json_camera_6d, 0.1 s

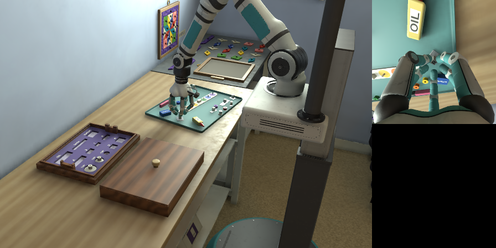R -27 -59 1833, -4 88 48, -99 -11 12, 25, tips 0 -21 147, 20 -6 147, 12 17 147, -12 17 147, -19 -7 146. Base. Camera 866, 4 -88 -48
{"arm": {"position": [-0.027, -0.059, 1.833], "rotation": [-0.155, 0.466, -0.871, -0.987, -0.112, 0.116], "gripper": 0.025, "thumb": [0.000, -0.021, 0.147], "index": [0.020, -0.006, 0.147], "middle": [0.012, 0.017, 0.147], "ring": [-0.012, 0.017, 0.147], "little": [-0.019, -0.007, 0.146]}, "base": [0.000, 0.000, 0.000]}

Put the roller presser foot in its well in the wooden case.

{"arm": {"position": [-0.027, -0.050, 1.839], "rotation": [-0.155, 0.466, -0.871, -0.987, -0.112, 0.116], "gripper": 0.025, "thumb": [0.000, -0.021, 0.147], "index": [0.020, -0.006, 0.147], "middle": [0.012, 0.017, 0.147], "ring": [-0.012, 0.017, 0.147], "little": [-0.019, -0.006, 0.146]}, "base": [0.000, 0.000, -0.001]}
